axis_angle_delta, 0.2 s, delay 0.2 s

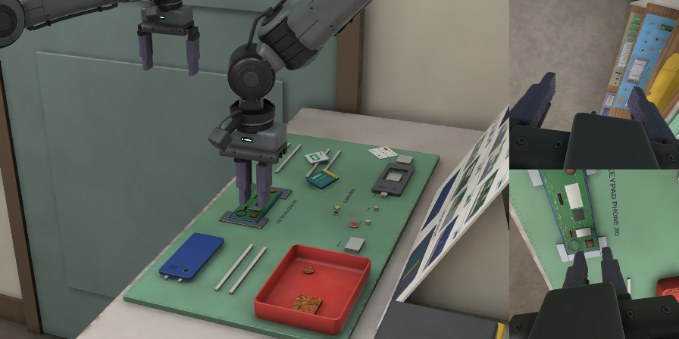R 108 -310 58, 0 0 -100, 0 -100 0, 21. L 464 17 127, 0 0 -100, 0 -100 0, 94. Base. Camera -965 -754 661, 83 34 -43, 37 -93 -2

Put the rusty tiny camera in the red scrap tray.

right position: 0.5 0.5 -1.9; rotation: 0.15 0.92 -0.36 0.1
left position: -0.1 0.0 0.0; rotation: -0.72 0.69 -0.04 0.1
base: 0.0 0.0 0.0
